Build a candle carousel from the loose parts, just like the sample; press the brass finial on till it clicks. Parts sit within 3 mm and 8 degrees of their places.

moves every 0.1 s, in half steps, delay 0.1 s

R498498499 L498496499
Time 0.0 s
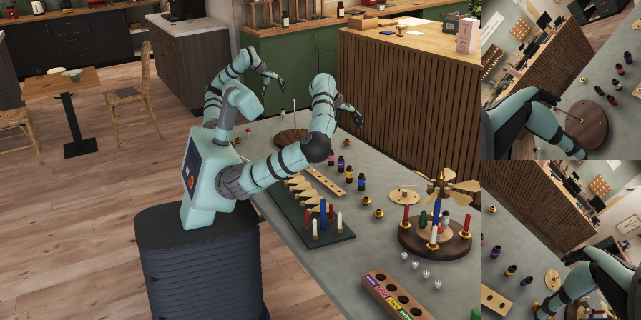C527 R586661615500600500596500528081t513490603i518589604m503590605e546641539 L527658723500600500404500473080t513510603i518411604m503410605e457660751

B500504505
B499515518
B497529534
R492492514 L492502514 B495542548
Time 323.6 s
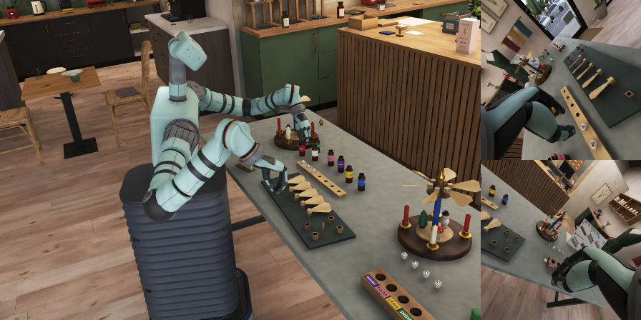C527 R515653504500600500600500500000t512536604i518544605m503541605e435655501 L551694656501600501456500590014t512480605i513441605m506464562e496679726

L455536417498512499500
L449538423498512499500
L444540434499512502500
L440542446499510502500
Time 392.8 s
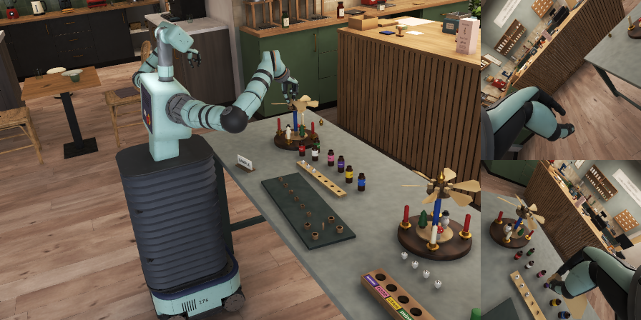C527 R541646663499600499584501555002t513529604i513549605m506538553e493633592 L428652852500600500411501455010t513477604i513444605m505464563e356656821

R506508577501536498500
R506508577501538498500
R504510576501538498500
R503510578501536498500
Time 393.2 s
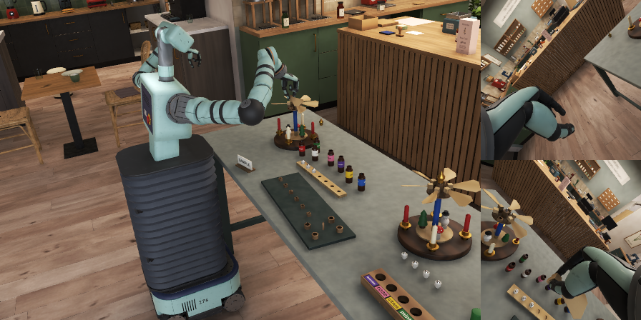C527 R543649683500600499597500526002t513529604i513549605m506538553e506632608 L428652852500600500411500455010t513477604i513444605m505464563e356656821

R504512576503536499500
R505514574503536499500
R506516573500536500500
R506518573500536500500
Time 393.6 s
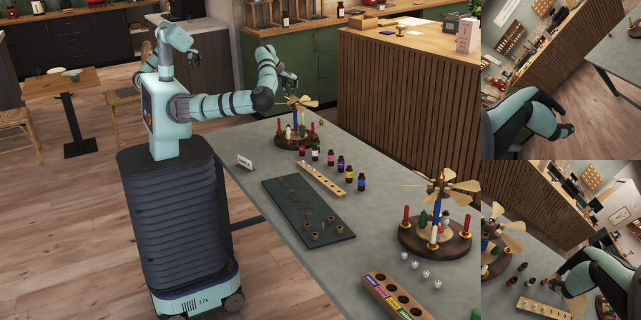C527 R545653700499600499600501498002t513529604i513549605m506538553e514627628 L428652852500600500411500455010t513477604i513444605m505464563e356656821

R506518573501536498500e519488594
R506520573503536499500
R505522571503538499500
R505526571501538498500
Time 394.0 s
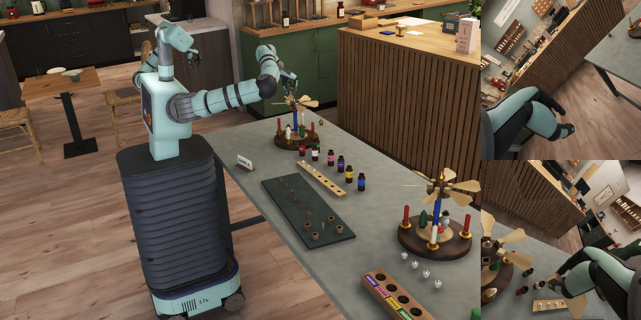C527 R546657715499600499597501474002t513529604i513549605m506538553e516622649 L428652853500600500411500455010t513477604i513444605m505464563e356656821

R506528570501536498500e487480600
R505530567503536499500e481488602
R505536564503536499500e474496602
R503542559502534501500e468504600
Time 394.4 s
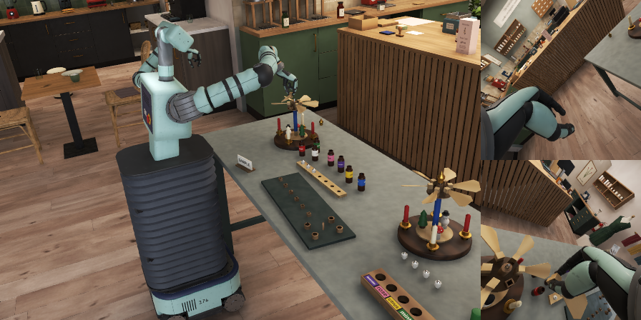C527 R547664731500600499585500448002t513529604i513549605m506538553e512619672 L428652853500600500411500455010t513477604i513444605m505464563e356656821

R503538544503528499500e470508582
R502534527503522499500
R500526512503516499500
R499518502501510498500
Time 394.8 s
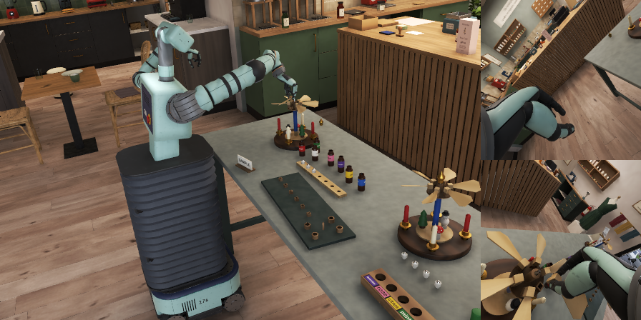C527 R548673740500600499573500432002t513529604i513549605m506538553e507622685 L428652853501600500411500455010t513477604i513444605m505464563e356656821

R498508499
hold
hold
hold
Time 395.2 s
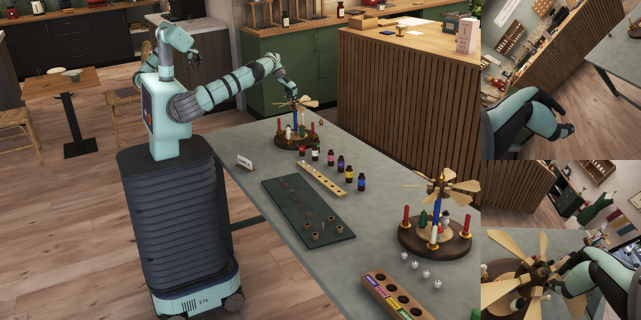C527 R548675740500600500571499430002t513529604i513549605m506538553e506623686 L428652853501600500411500455010t513477604i513444605m505464563e356656821

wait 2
R499496494
hold
R499496494
hold
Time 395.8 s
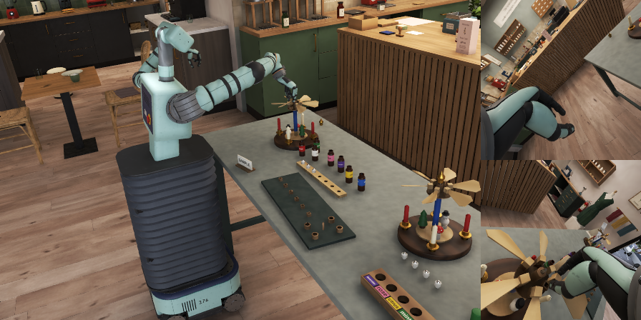C527 R548675740500600500571500430002t513529604i513549605m506538553e507623686 L428652852501600500411500455010t513477604i513444605m505464563e356656821

hold
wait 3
R498500496499500502500
R493502496496500502500
R493504496493500503500
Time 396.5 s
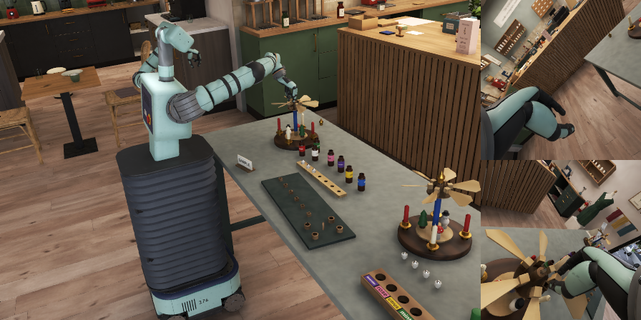C527 R548675740500600499571500430002t513529604i513549605m506538553e506623686 L428652852501600500411500455010t513477604i513444605m505464563e356656821

R495508497
R497510498
R498508496
R498508496
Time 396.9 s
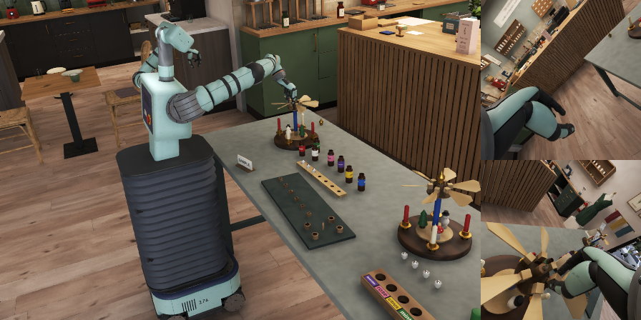C527 R548677740499600496571498430002t513529604i513549605m506538553e506624687 L428652853501600500411500455010t513477604i513444605m505464563e356656821

R498508496
R498508496
R498506496
hold
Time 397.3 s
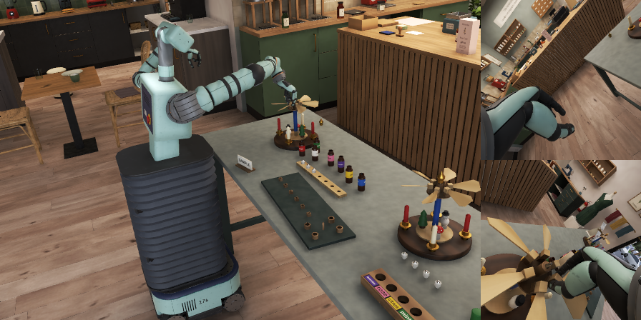C527 R547680739498600496571498430002t513529604i513549605m506538553e506626687 L428652852500600500411500455010t513477604i513444605m505464563e356656821

hold
Rt501510497i502490496
Rt501504499i501496499
Rt500499500i500501500
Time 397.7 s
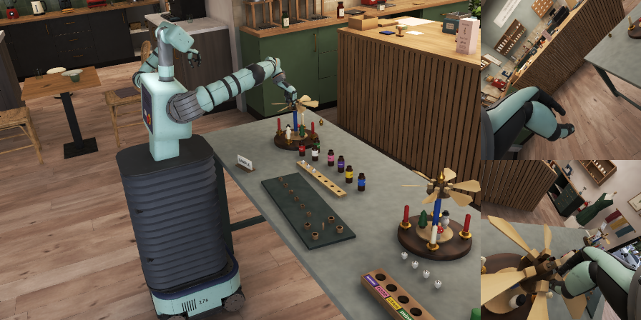C527 R547680740498600496571498430002t513529604i513549605m506538553e506626687 L428652853501600500411500455010t513477604i513444605m505464563e356656821

Rt500499500
Rt500498500i500502500
Rt500498500i500502500
Rt500496500i499504500
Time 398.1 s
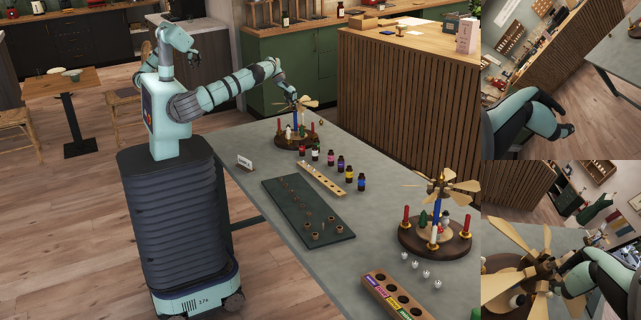C527 R547680739498600496571498430005t513527604i513551606m506538553e506626687 L428652853501600500411500455010t513477604i513444605m505464563e356656821

Rt500497500m500500501
Rm500500502
Rm500499506
Rm500499504
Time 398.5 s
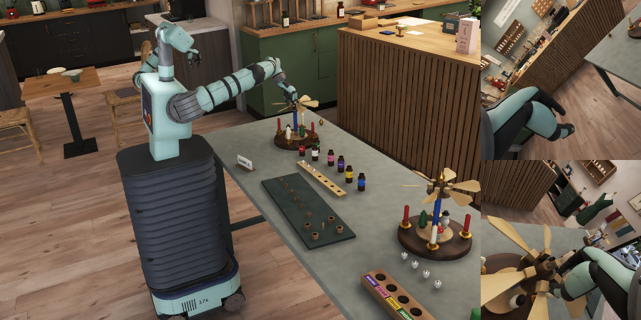C527 R547680739498600496571498430010t513524604i512555606m506537554e506626687 L428652852501600500411500455010t513477604i513444605m505464563e356656821

R499496497m500498504
R499492497m500499503
R497478498m500499503
R496466495500498500500
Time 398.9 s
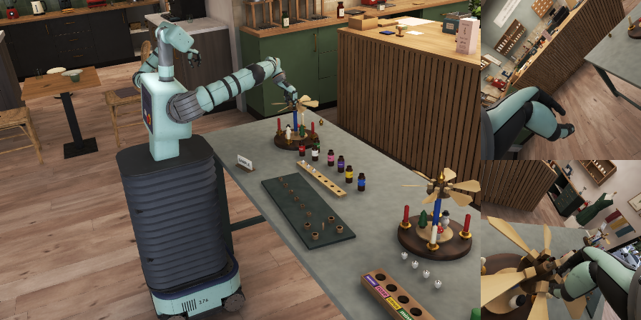C527 R548679740498600496571498430009t513524604i512555606m506535559e506624687 L428652853500600500411500455010t513477604i513444605m505464563e356656821

R491464485500488500500
R481468474500476500500m500501501
R478468460500470500500
R480466452502466501500
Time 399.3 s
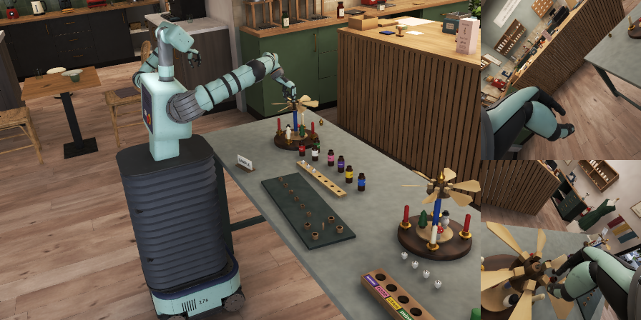C527 R545671735500600496581498442010t513524604i512555606m506536561e509618677 L428652853501600500411500455010t513477604i513444605m505464563e356656821

R486466451502462501500m500501501
R492468448500462500500
R498470447500464500500e516510418
R502472444501464503500e514516417
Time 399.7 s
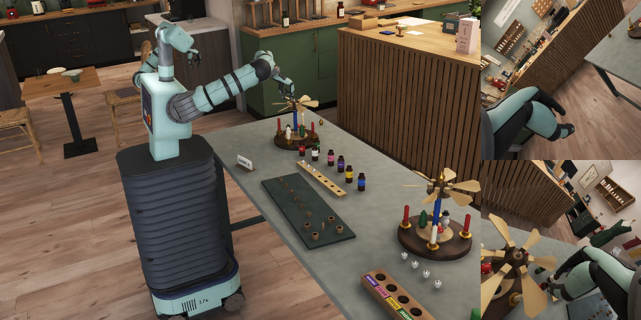C527 R543664724501600497594498467010t513524604i512555606m506536562e514616658 L428652852501600500411500455010t513477604i513444605m505464563e356656821

R505474444501464503500
R507478443500464500500
R511476445500464500500
R513478445502464501500
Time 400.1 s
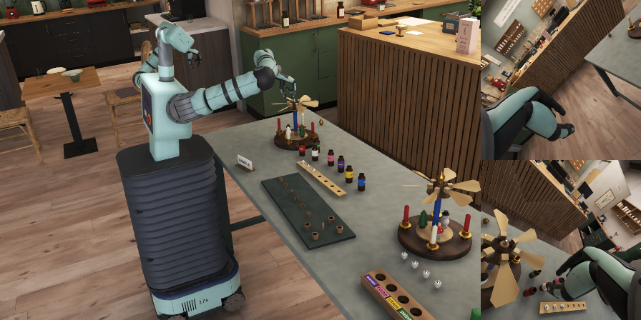C527 R545660714501600498600499491010t513524604i512555606m506536562e515619639 L428652852501600500411500455010t513477604i513444605m505464563e356656821

R513480445502462501500
R513480445500462500500
R516480444500464500500
R516480444499464502500
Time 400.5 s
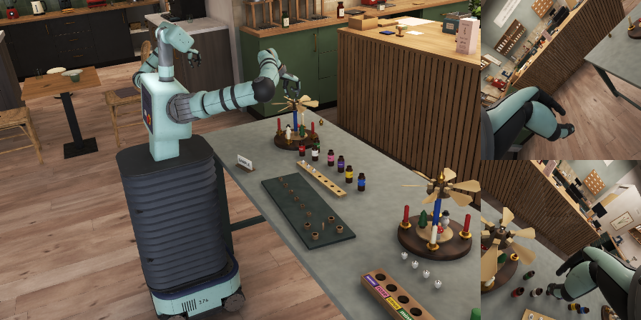C527 R549656701502600499597499523010t513524604i512555606m506537562e512624622 L428652852501600500411501455010t513477604i513444605m505464563e356656821

R515480446501462503500
R515480446502462501500
R518480445500464500500
R516480444500464500500
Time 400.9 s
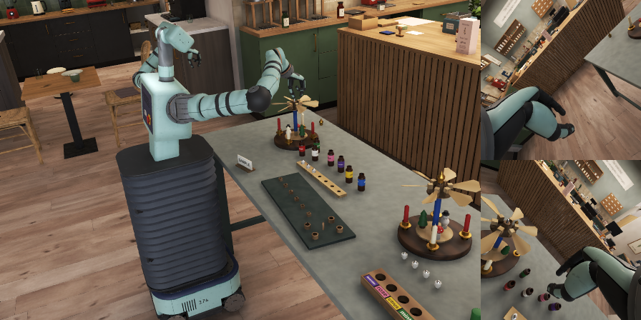C527 R553652689501600499587499550010t513524604i512555606m506537562e506627610 L428652852501600500411501455010t513477604i513444605m505464563e356656821

R515480446500462500500
R513480445500462500500
R512478446500462500500
R511478448500464500500
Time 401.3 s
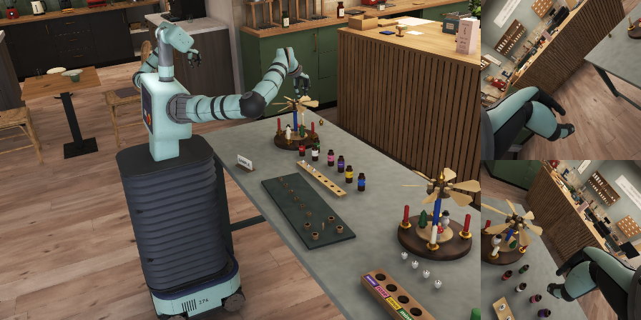C527 R556648679501600500572499570010t513524604i512555606m506537562e501628602 L428652852501600500411501455010t513477604i513444605m505464563e356656821

R508480453499470502500
R505484465499476502500
R500490481500486500500
hold
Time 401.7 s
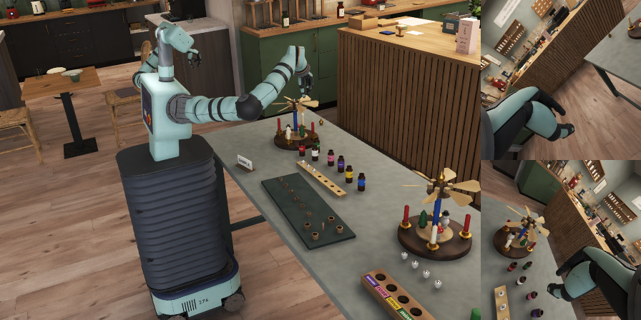C527 R558645670500600500556500583010t513524604i512555606m506537562e500628601 L428652852501600500411501455010t513477604i513444605m505464563e356656821

hold
R498498499
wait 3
R498498499
hold
hold
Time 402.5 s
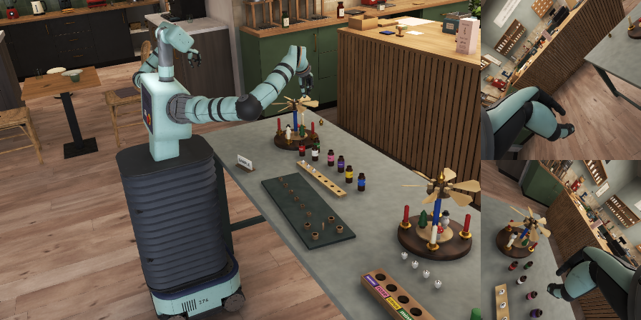C527 R558645670500600500555500584010t513524604i512555606m506537562e500628601 L428652852500600500411500455010t513477604i513444605m505464563e356656821

B500500497
B498501488
B496502474
B495504460
B494505449
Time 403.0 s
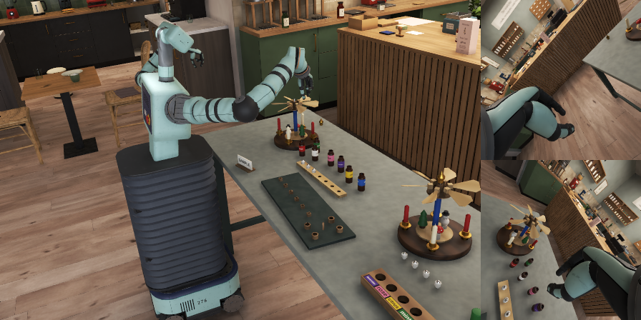C527 R555645662500600500560500580010t513524604i512555606m506537562e491628594 L436652851500600500408500460010t513477604i513444605m505464563e364656825

B493505440
B492506433
B491506429
B491506428
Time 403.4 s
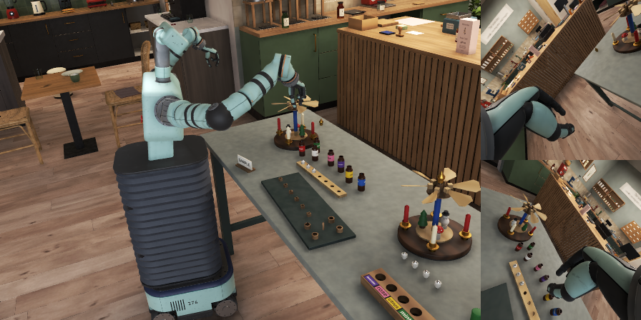C527 R542645635500600500574500567010t513524604i512555606m506537562e465628580 L460652843500600500402500479010t513477604i513444605m505464563e386656832

B491506431
B492505438
B493504447
R500498500 B495504458
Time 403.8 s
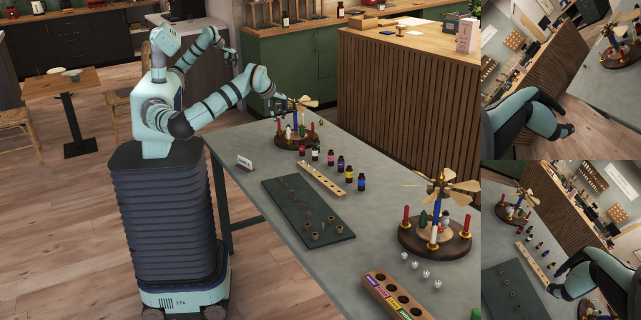C527 R520645607500600500587500550010t513524604i512555606m506537562e437628571 L486652829500600500400500501010t513477604i513444605m505464563e408656834

B497503471
B498501485
B499501492
B500502486
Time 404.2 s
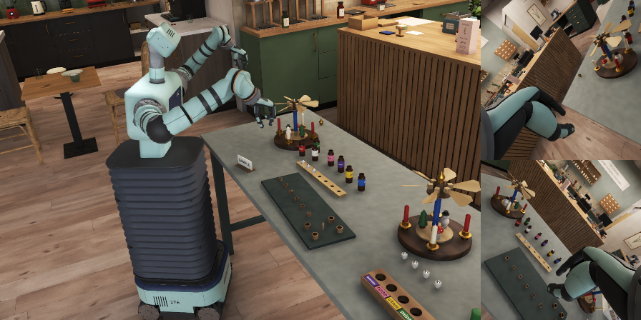C527 R514645601500600500590500544010t513524604i512555606m506537562e428628570 L493652824500600500400500506010t513477604i513444605m505464563e416656833

B500504472
B499506458
B499508446
B500509437
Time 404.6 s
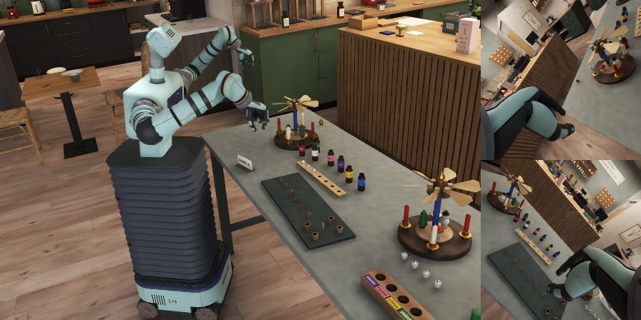C527 R503645591500600500594500535010t513524604i512555606m506537562e412628569 L505652815500600500401500516010t513477604i513444605m505464563e432656832

B500510431
B499510429
B499510430
B500509434
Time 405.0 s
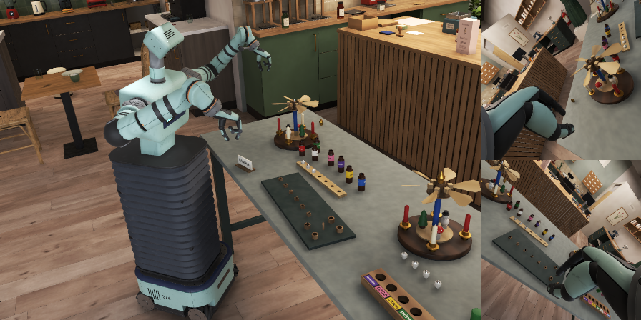C527 R475645574500600500599500512010t513524604i512555606m506537562e384628573 L530652791500600500408500539010t513477604i513444605m505464563e459656826

B500508439
B499507449
B499506461
B500504475
